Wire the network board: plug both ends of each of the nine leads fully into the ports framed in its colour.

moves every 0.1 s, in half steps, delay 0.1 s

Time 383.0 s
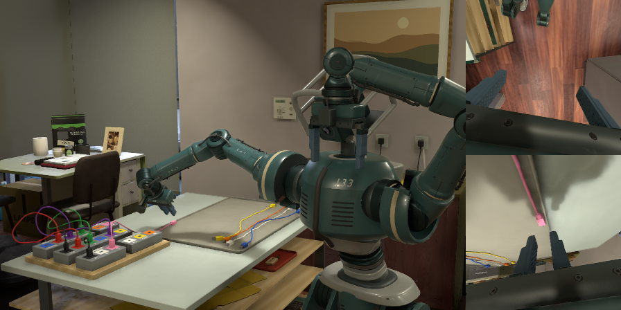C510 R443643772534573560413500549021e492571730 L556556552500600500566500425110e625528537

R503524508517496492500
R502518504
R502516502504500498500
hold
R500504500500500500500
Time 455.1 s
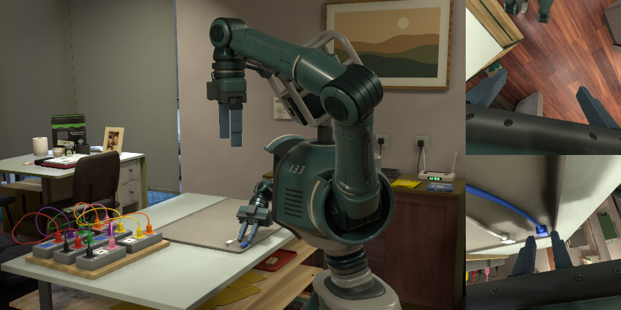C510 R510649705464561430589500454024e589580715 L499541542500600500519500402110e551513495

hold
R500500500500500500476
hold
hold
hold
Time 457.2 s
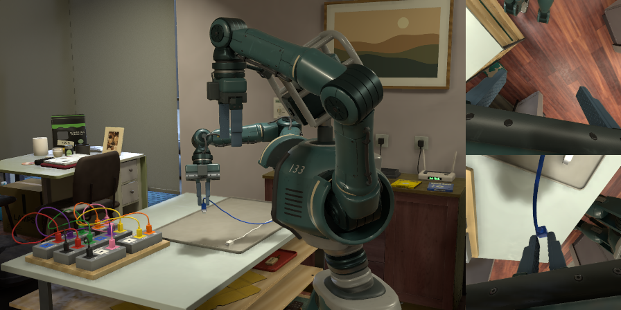C510 R475613694502594466600499505014e547561730 L499541542500600500520500402110e551513495

R416478492525474507500
R414482492527474507500
R414486494527474509500e388558469
R414490496527474509500e401540462
R414494496525474510500
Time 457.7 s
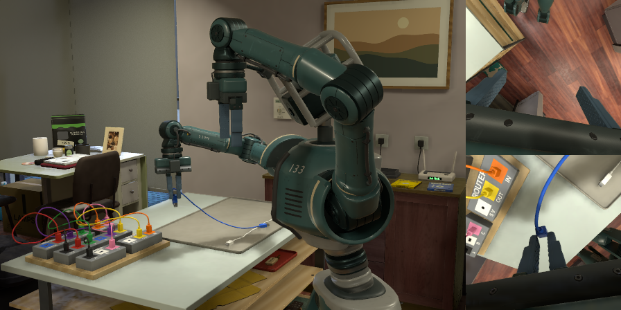C510 R452607692503600491596500529014e516576726 L499541542500600500519500402110e551513495

R414498496525474512500
R414504498525474514500e439502462
R416508500525472514500
R415514502525472516500
R415522502522474518500
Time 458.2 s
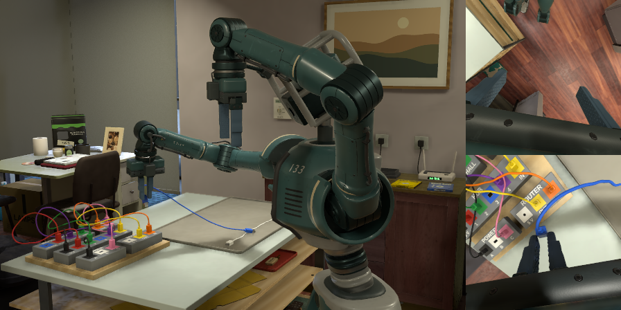C510 R429607692492599514586499551014e496580715 L499541542500600500520500402110e551513495

R417530506522474518500
R421536506522472518500
R425544509520472520500
R429552511518472522500
R438560514518472522500
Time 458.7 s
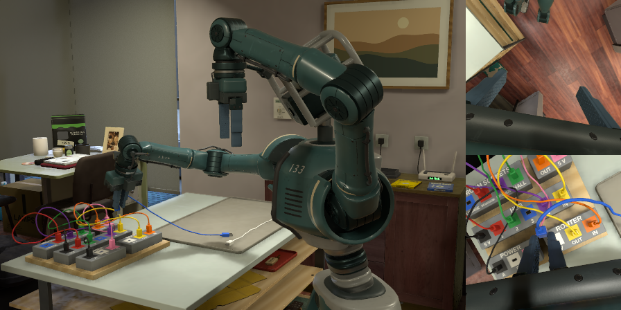C510 R407615693472591529571499570014e488583709 L499541541500600500520500402110e551513495

R446564513518472522500
R461556512512478519500
R475544512507484513500
R489524507503492506500
R498508504
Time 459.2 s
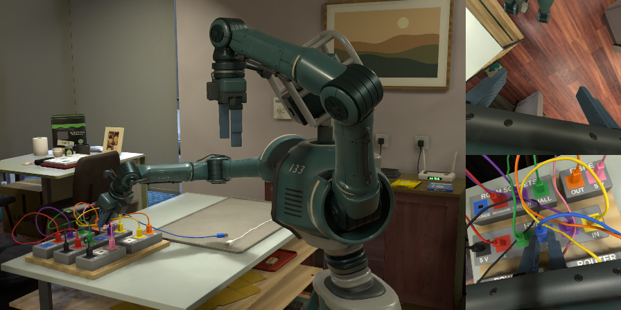C510 R394630696451581533556500583014e490589709 L499541542500600500520500402110e551513495

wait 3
R500500500
hold
hold
R500510502
R500520504
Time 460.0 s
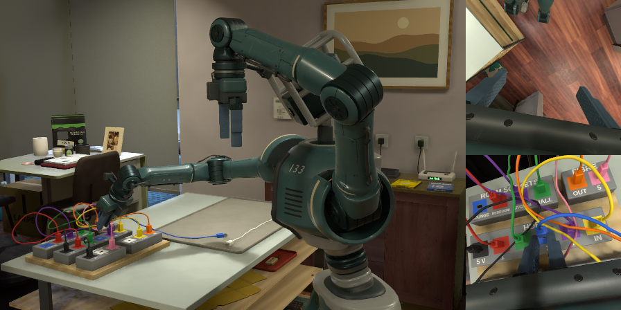C510 R394631697450580533555500584014e490589709 L499541542500600500520500402110e551513495

R500522502
R498516500
R500516500
R500518500
R500526500500500498500
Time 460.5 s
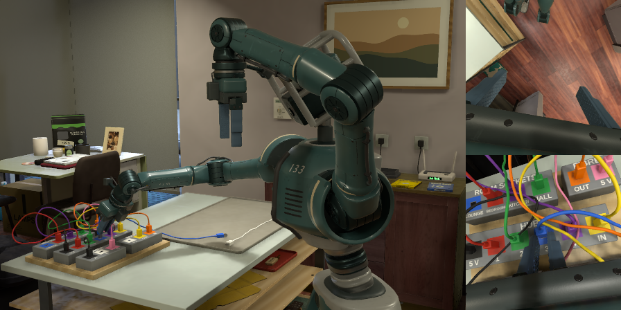C510 R394635697450580533555500584014e490591709 L499541542500600500520500402110e551513495

R500534500498500496500
R500546502497500494500
R500556502
R500552502497500492500
hold
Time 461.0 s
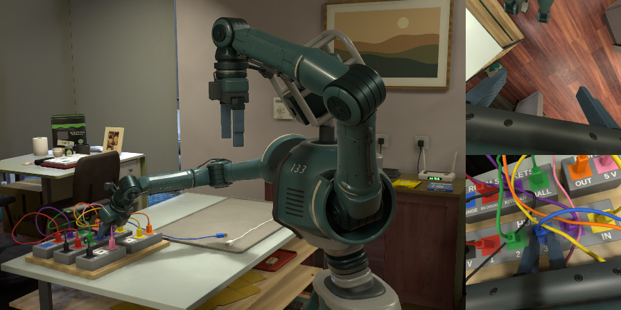C510 R393639697449580533555500583014e490592708 L500541541500600500519500402110e551513495

hold
hold
R500532502499500494500
R500516500498500496500
R500504500500498496500
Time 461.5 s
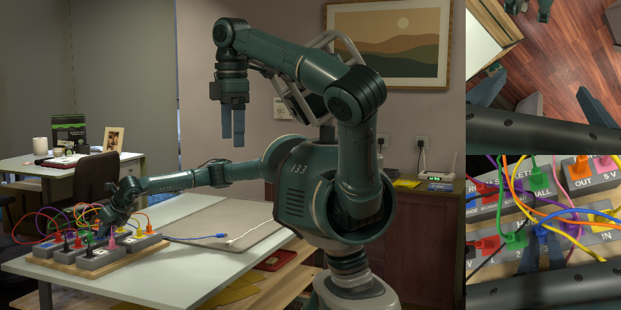C510 R393639697449579534556500583014e490592708 L500541541500600500520500402110e551513495

R500498500500498498500
R500496500
hold
hold
R500496500500500500510
hold
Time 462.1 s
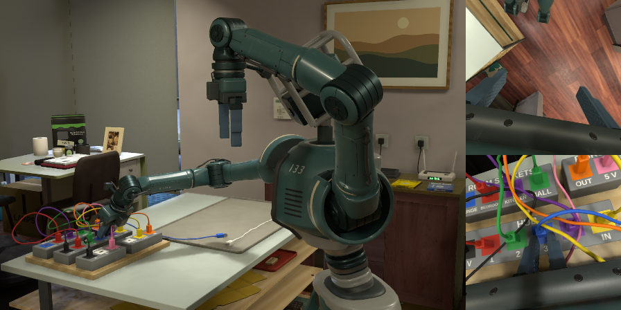C510 R393639697450580533555500584014e490592709 L499541542500600500520500402110e551513495

hold
hold
R504488498
R510462497500498498500
R518434496495494491500
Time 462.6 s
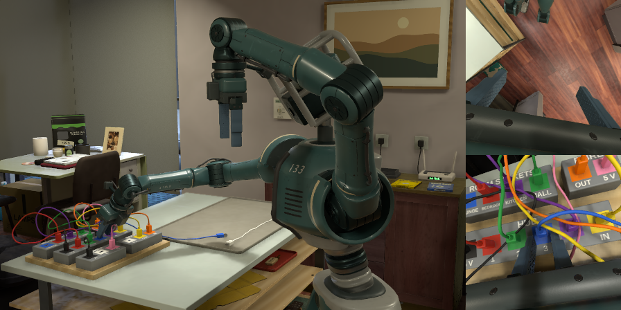C510 R394637697450580533555500584024e490591709 L499541542500600500520500402110e551513495

R530416499490486483500
R544410504486482477500
R557414510487480473500
R569424519489480473500
R580436526489480471500
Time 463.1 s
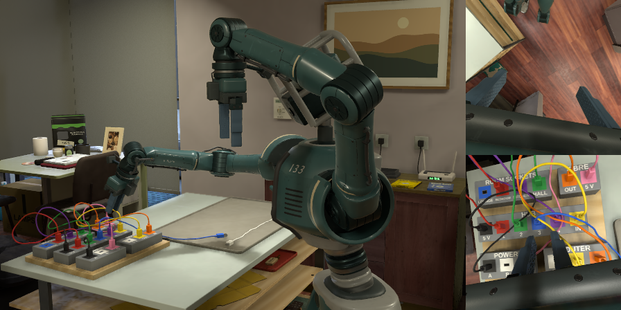C510 R404616698460590520544500590024e494583714 L499541542500600500520500402110e551513495

R589452533489480471500
R597466540491478469500
R600480546491478469500
R602494548493480469500
R602506548495480467500
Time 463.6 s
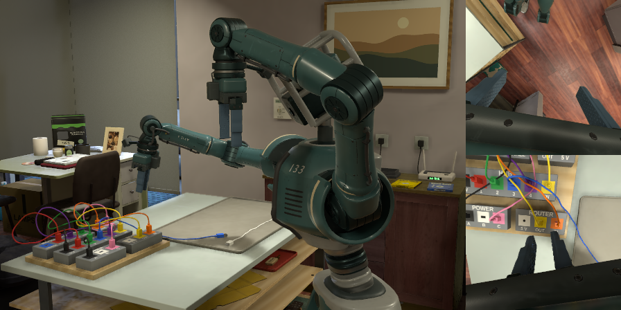C510 R428603706483598504524500597024e505577722 L499541542500600500520500402110e551513495

R602516548495480467500
R600526550495480467500
R598536550497478468500
R592544547499478468500
R588552545501480468500
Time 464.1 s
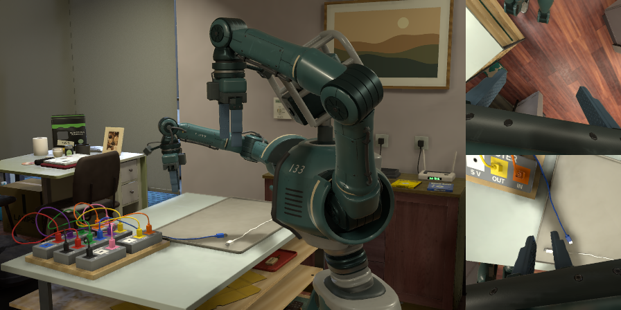C510 R456608719512599499505500600024e521573728 L499541542500600500520500402110e551513495

R580562540503480468500
R575572537503478468500
R561574530503480472500
R544570522504484476500
R527560513504488480500
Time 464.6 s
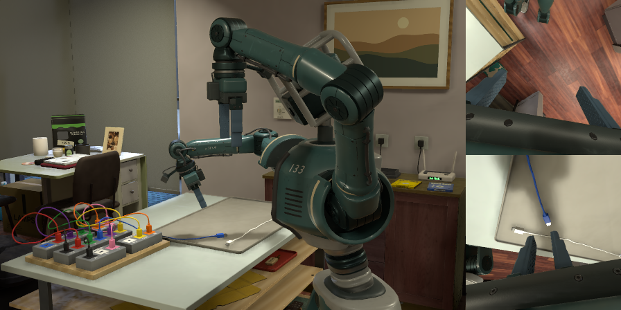C510 R477626729539592506485500599024e530570730 L499541542500600500520500402110e551513495

R514546505503490486500
R506530503503494492500
hold
R500502500
hold
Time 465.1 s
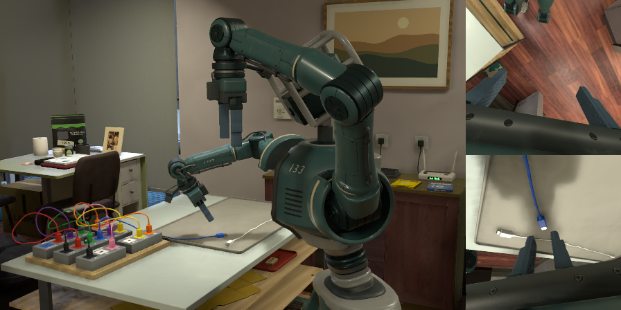C510 R481637731549586511477500597024e527572730 L499541542500600500520500402110e551513495

hold
R502500502
R507500509 B501501502
R515500513500502500500 B503503505
R518500518e520498506 B505505507
R524498524500504500500 B507507508
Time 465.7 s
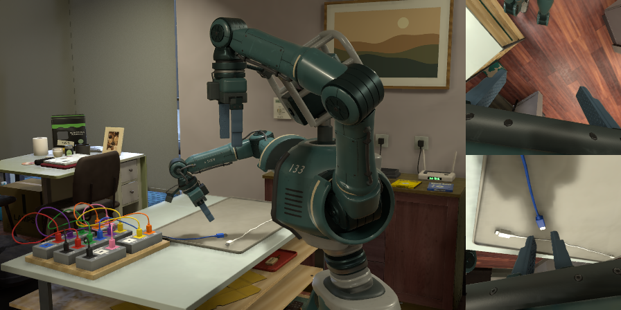C510 R482637732549587511477500597024e528571729 L499541541500600500520500402110e552513494

R529498531500504500500 B508508510
R537500536500504500500 B508509512
R538500538500506500500 B509510513
R540500540500506500500 B510511514
R540500542500506500500 B510512514
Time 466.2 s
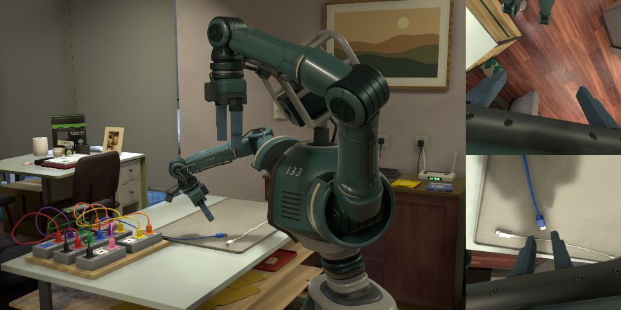C510 R482637732549587511478500597024e527568723 L498541533500600500524500403110e553513488

R542500542500506500500 B510511514
R542498542500506500500 B510511514
R538500540500504500500 B510510514
R535500538500504500500 B509510513
R533500533500504500500 B508509511
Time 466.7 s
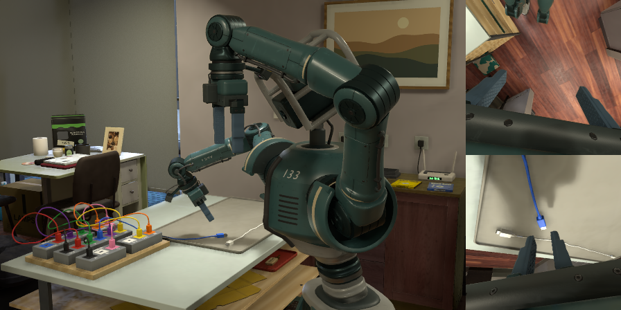C510 R481637731549587511477500597024e524563714 L498541522500600500529500404110e554513481

R529500529500504500500 B507508510
R524500524e514500501 B506506508
R516500518500502500500 B504504506
R509500511 B503502503
hold
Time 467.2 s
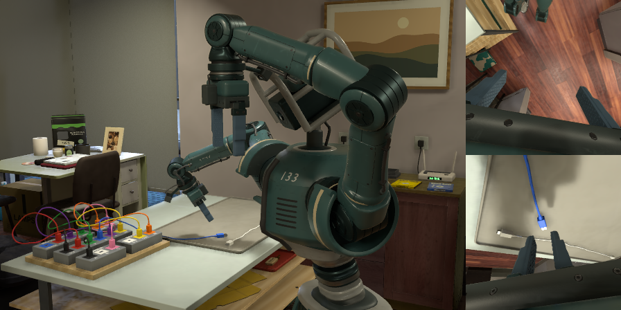C510 R481637731549587511477500597024e522561708 L498541515501600500533500405110e556513476

hold
R500500500
hold
hold
hold
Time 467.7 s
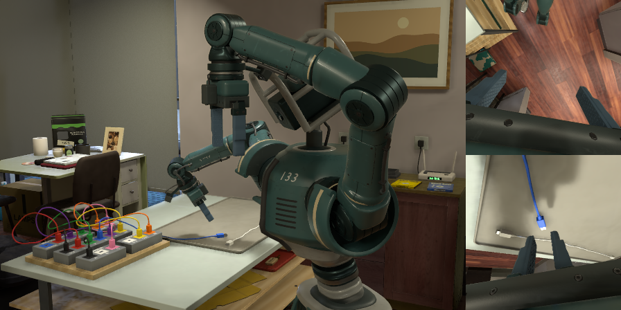C510 R481637731548587511477500597024e522561708 L498541515500600500533500406110e556513476

R510510501503500490500
R520520504506500480500
R524528504507500475500
R524530504507500471500
R520534502507500471500
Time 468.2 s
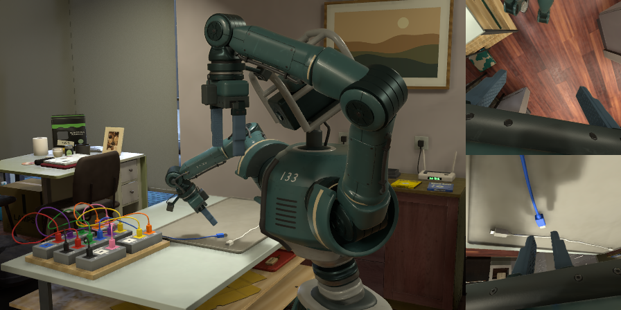C510 R485641732561578514477500597024e517562708 L498541515500600500533500406110e556513476

R518534502509500473500
R512530501506500477500
R510526503504500482500
R506520503503500490500
R504516500
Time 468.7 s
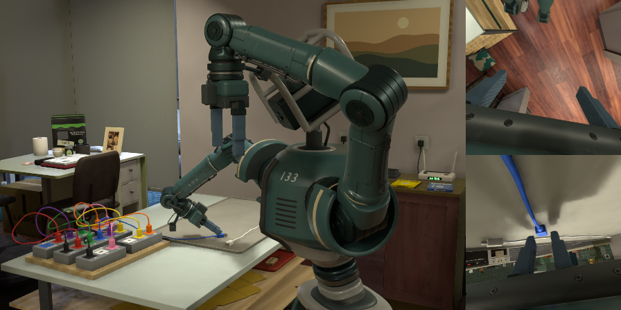C510 R489650733576562518477500597024e505570706 L497541515500600500533500406110e556513476

hold
hold
hold
R500500500500500502476
hold
hold
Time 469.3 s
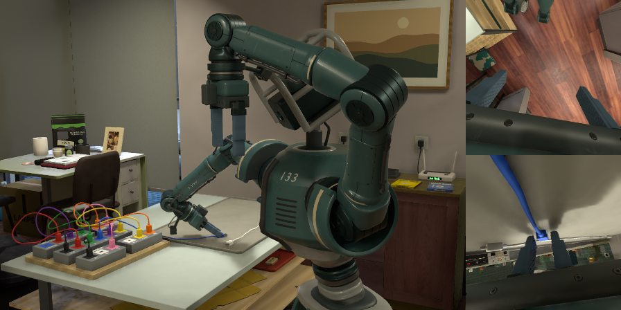C510 R489651732576562518477500597021e504571706 L498541515500600500533500406110e556513476

hold
hold
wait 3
R489474489497502508500
R476448476496504518500
R467438469495508526500
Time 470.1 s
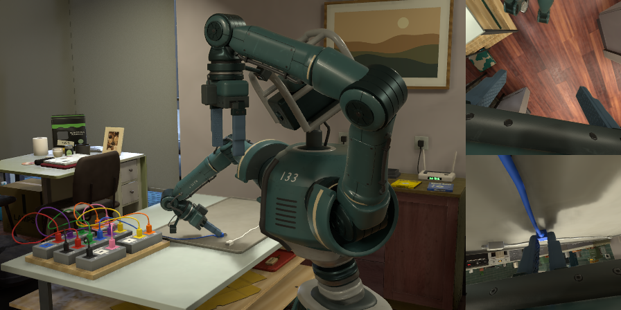C510 R488649732575564517478500597014e506569706 L497541515501600500533500406110e556513476

R459438470493510531500
R449442471493512535500e540488506
R440444472493512535500
R434448471495512536500
R430450473495512536500
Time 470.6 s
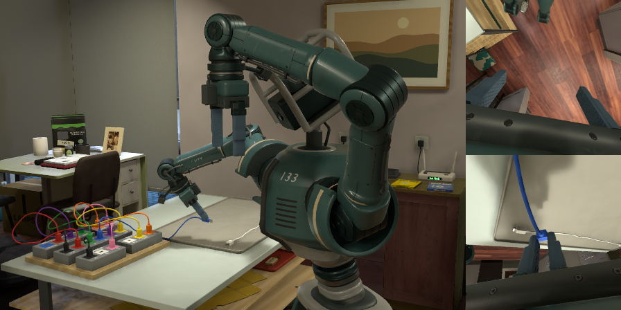C510 R476632724554584508487500599014e517563708 L498541515500600500533500406110e556513476

R424452475497512536500
R420454474496514538500
R414458474498514536500
R410460473500514536500
R406462473500514536500e472522499
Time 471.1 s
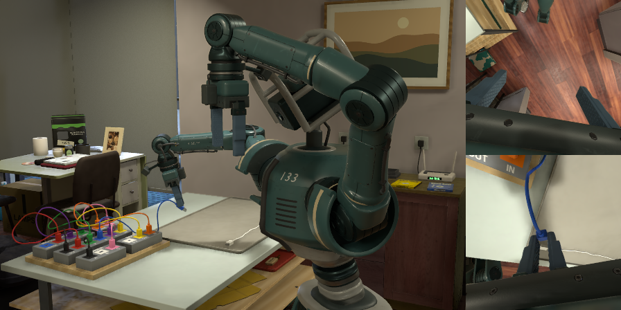C510 R454619717522597500499500600014e517564708 L498541515500600500533500406110e556513476

R400464472500514536500
R394466472502514536500
R392468471505516535500
R390470469505516533500
R390476469505516531500
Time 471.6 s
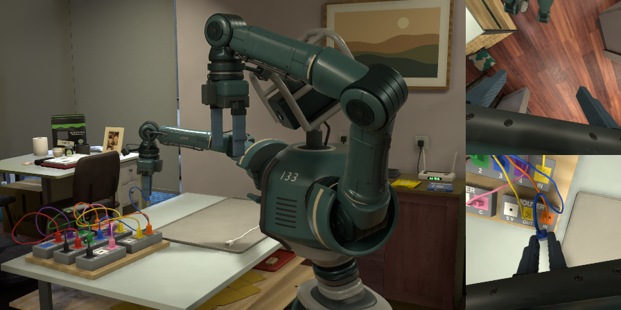C510 R427609710489599502514499599014e506569707 L498541515500600500533500406110e556513475

R388480469505516529500
R388484469505514527500
R391488467508514525500
R391492465508516525500
R393500465508516523500
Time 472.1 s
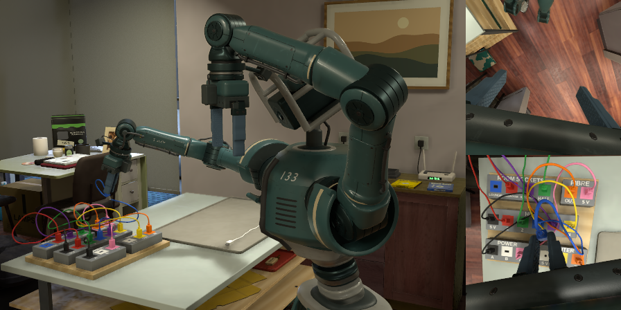C510 R396604702465593510528500596014e487575699 L498541515500600500533500406110e556513475

R395508464508514519500
R397516460506514517500
R402526458507516515500
R410544459507516513500
R421562460507514513500
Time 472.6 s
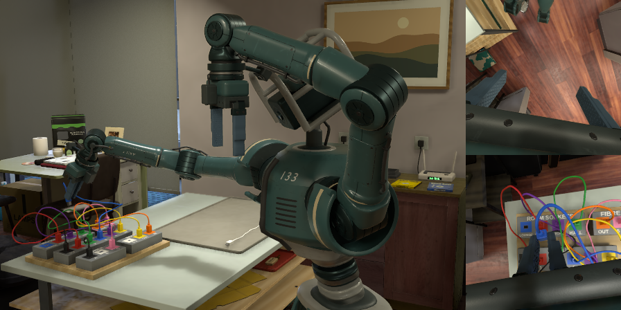C510 R368606691453585522542500591014e466579682 L498541515500600500533500406110e556513475

R441580466507514511500
R460592474507514509500
R479582486505510507500
R492562495502506504500
R498532500500504500500
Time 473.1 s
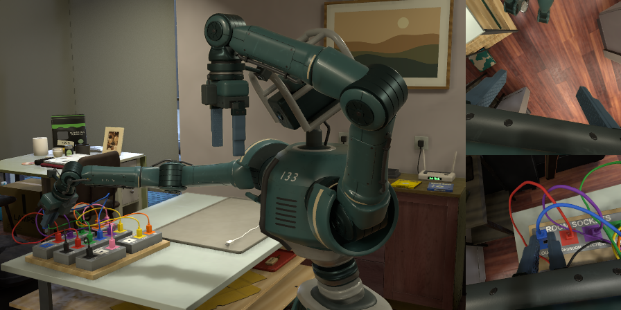C510 R353626683449580532553500585014e456586666 L497541515500600500533500406110e556513475

R500510500
R500500500
hold
hold
hold
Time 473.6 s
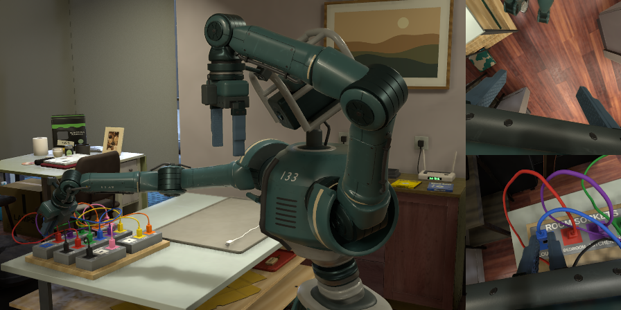C510 R353631683449579533554500584014e456587665 L498541515500600500533500406110e556513475

hold
R504510500
R506520499
R504520498
R500516500
R500516500500498500500
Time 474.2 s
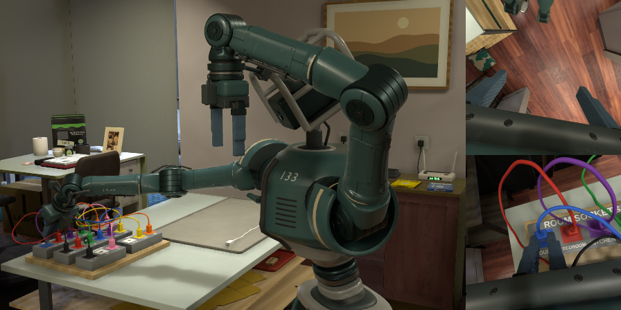C510 R354634683449580533555500584014e457589666 L498541515500600500533500406110e556513475

R500518500
R500526502498500498500
R502538502496500496500
R502544502497500494500
R500554502
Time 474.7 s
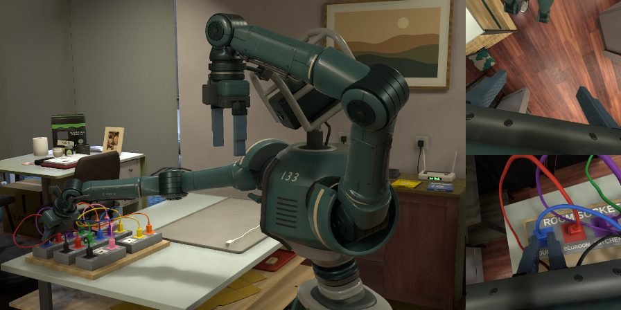C510 R353638683449580532554501584014e456590664 L498541514500600500533500406110e556513475

R502552502497500492500
hold
hold
hold
R502534502499500492500
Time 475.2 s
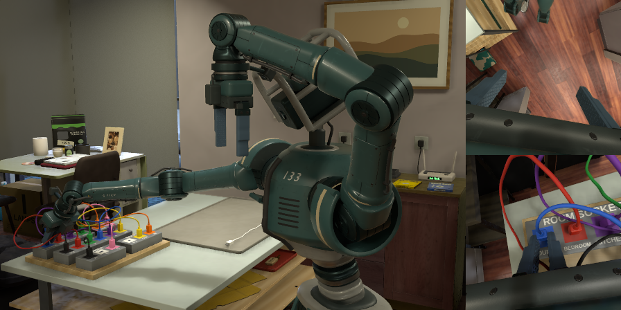C510 R353639683448579533554501584014e455591662 L499541514500600500533500406110e556513475

R502516502499500494500
R502506502498500496500
R502498500500500498500
hold
hold
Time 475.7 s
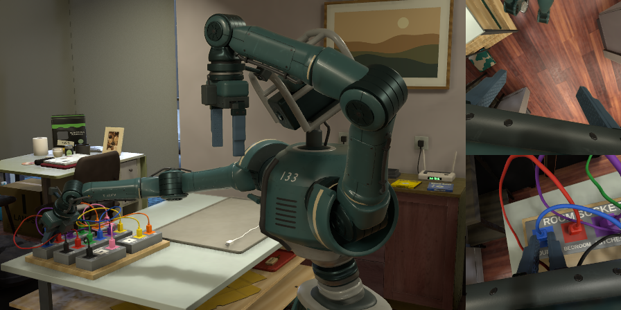C510 R353638683449579532554500584014e457591665 L497541515501600500533500406110e556513476

hold
R502498500500500500510
hold
hold
hold
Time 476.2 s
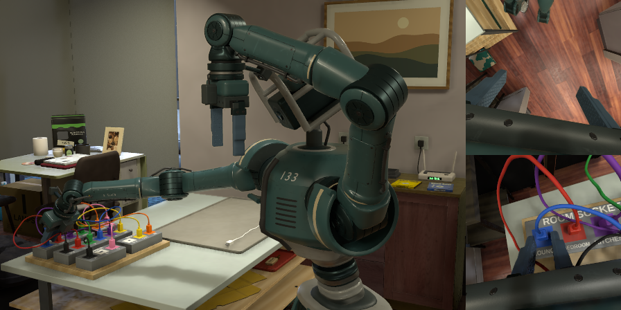C510 R354638683449579533554500584024e457591665 L498541515500600500533500406110e556513476

R502486500500502498500
R510462497498504496500
R522438496495508491500
R534426497488516483500
R546426500482522478500
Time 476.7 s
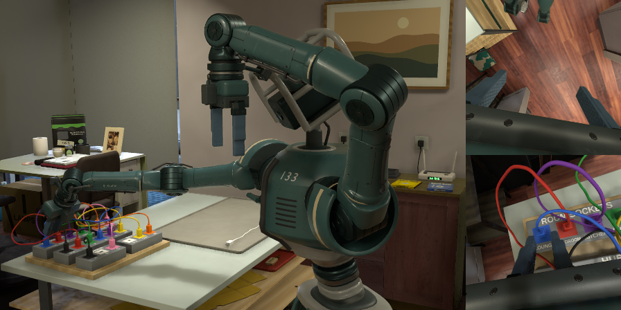C510 R357629682455583532558500582024e457587667 L498541515500600500533500406110e556513476

R558430504480524476500
R569436511480524476500
R579444514480524478500
R587456517480526480500
R593464519478526480500
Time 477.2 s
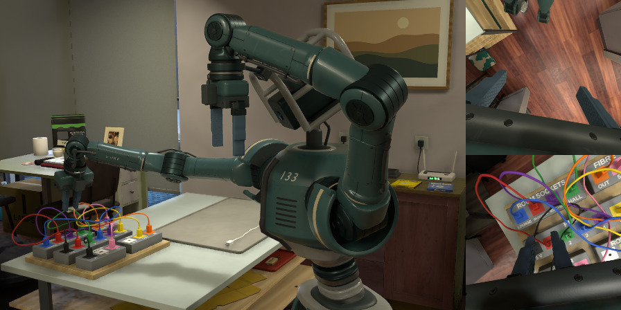C510 R375611684479595523575500567024e459578672 L498541515501600500533500406110e556513475

R596470523478526480500
R600476526476528482500
R602484526475528484500
R606488528475528486500
R608494529477528488500
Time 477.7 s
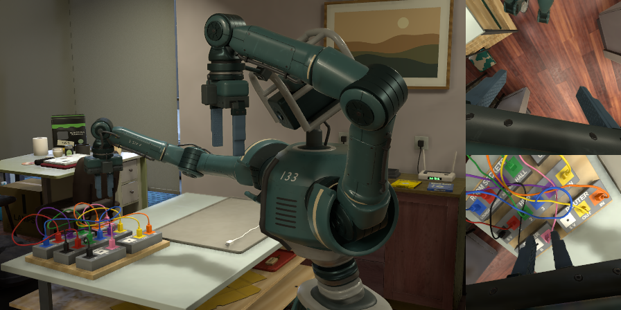C510 R402604690498600504589500546024e471578687 L498541515501600500533500406110e556513475

R608498531477528490500
R608502529477528492500
R608506529477528492500e617454558
R606510528479530492500e619450542
R604512530478530496500
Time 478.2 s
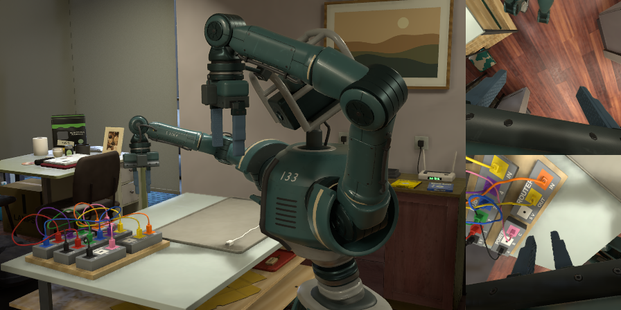C510 R431604698504598483598500521024e498571704 L498541515501600500533500406110e556513475

R604516530480528498500
R604520530482528498500
R600524528482528498500
R600528528484526498500e603488490
R598530528486526501500e598500485
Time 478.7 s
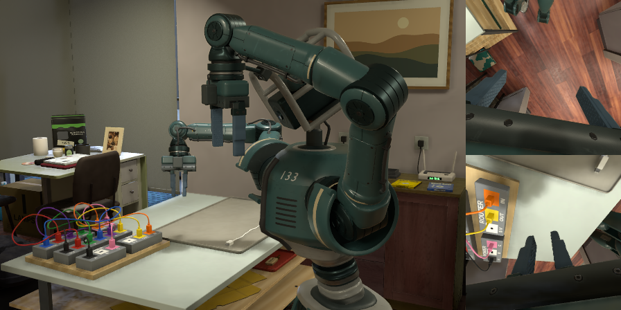C510 R459610705498594466600500495024e531560707 L498541515501600500533500406110e556513475

R596534527488526501500e596504479
R594540527488526501500e587508476
R590548527490528501500e583514472
R586556524492528501500e575520471
R580564522492526503500
